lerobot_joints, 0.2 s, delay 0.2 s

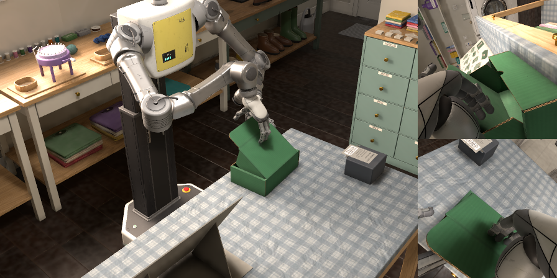R joints 61 38 -59 115 61 -98 75, 572 -61 1060, -40 -4 -92, 91 9 -40, 104, tips 8 -15 130, 25 118 132, 6 117 133, -12 118 129. L joints 19 38 -57 119 -15 -30 -21, 579 42 1008, 93 -8 -36, 7 100 -6, 40, tips 14 -23 134, 25 -78 135, 6 -79 135, -11 -80 132. Torso joints 846. Base. Camera 1544 -1327 2059, -57 61 -55, 74 67 -4
{"right_j1.pos": 61.4, "right_j2.pos": 37.5, "right_j3.pos": -58.6, "right_j4.pos": 115.0, "right_j5.pos": 60.7, "right_j6.pos": -98.5, "right_j7.pos": 75.4, "right_grip.pos": 100, "right_thumb_x.pos": 8.2, "right_thumb_y.pos": -14.8, "right_thumb_z.pos": 130.5, "right_index_x.pos": 25.0, "right_index_y.pos": 117.6, "right_index_z.pos": 132.1, "right_middle_x.pos": 6.4, "right_middle_y.pos": 116.5, "right_middle_z.pos": 132.7, "right_ring_x.pos": -11.6, "right_ring_y.pos": 118.4, "right_ring_z.pos": 128.6, "left_j1.pos": 19.2, "left_j2.pos": 37.8, "left_j3.pos": -56.6, "left_j4.pos": 118.8, "left_j5.pos": -14.9, "left_j6.pos": -29.7, "left_j7.pos": -21.3, "left_grip.pos": 38, "left_thumb_x.pos": 14.1, "left_thumb_y.pos": -23.0, "left_thumb_z.pos": 133.7, "left_index_x.pos": 25.0, "left_index_y.pos": -78.5, "left_index_z.pos": 134.9, "left_middle_x.pos": 6.4, "left_middle_y.pos": -79.0, "left_middle_z.pos": 135.0, "left_ring_x.pos": -10.8, "left_ring_y.pos": -80.3, "left_ring_z.pos": 131.5, "t1.pos": 846.1, "forward.pos": 0.0, "left.pos": 0.0, "turn_left.pos": 0.0}

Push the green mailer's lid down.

{"right_j1.pos": 61.0, "right_j2.pos": 37.6, "right_j3.pos": -59.1, "right_j4.pos": 114.4, "right_j5.pos": 60.5, "right_j6.pos": -97.2, "right_j7.pos": 72.6, "right_grip.pos": 100, "right_thumb_x.pos": 8.1, "right_thumb_y.pos": -14.9, "right_thumb_z.pos": 130.2, "right_index_x.pos": 25.0, "right_index_y.pos": 117.1, "right_index_z.pos": 132.2, "right_middle_x.pos": 7.4, "right_middle_y.pos": 117.3, "right_middle_z.pos": 132.7, "right_ring_x.pos": -11.6, "right_ring_y.pos": 118.4, "right_ring_z.pos": 128.6, "left_j1.pos": 15.5, "left_j2.pos": 47.5, "left_j3.pos": -54.5, "left_j4.pos": 128.7, "left_j5.pos": -12.9, "left_j6.pos": -30.3, "left_j7.pos": -19.8, "left_grip.pos": 36, "left_thumb_x.pos": 14.7, "left_thumb_y.pos": -24.5, "left_thumb_z.pos": 133.7, "left_index_x.pos": 25.0, "left_index_y.pos": -76.5, "left_index_z.pos": 134.9, "left_middle_x.pos": 6.4, "left_middle_y.pos": -76.1, "left_middle_z.pos": 135.0, "left_ring_x.pos": -11.2, "left_ring_y.pos": -74.5, "left_ring_z.pos": 131.7, "t1.pos": 846.0, "forward.pos": 0.0, "left.pos": 0.0, "turn_left.pos": 0.0}
